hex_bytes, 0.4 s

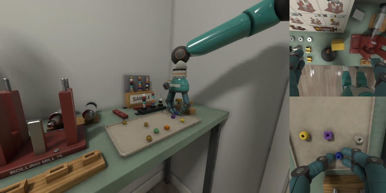R 144 144 413, 0 100 0, -58 0 82, 14, tips 0 -16 146, 12 15 147, -12 15 147. L -421 -135 124, 0 100 0, 83 0 56, 126, tips 0 75 145, 12 -74 147, -12 -74 147. Base. Head -34 10. Camera 945, 0 18 98, 100 0 0

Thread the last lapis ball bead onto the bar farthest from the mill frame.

800800800800800800FFF8008657FB8007A07FE8007997FC800800800800800800000800800800800800800800800800800800800800800
